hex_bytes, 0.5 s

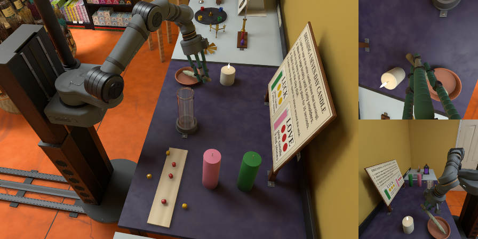R 77 824 968, 29 90 -32, -78 3 -63, 33. Base. Camera 914, -4 76 65, 100 5 0

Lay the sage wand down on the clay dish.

76883C9417786358448F9800800800
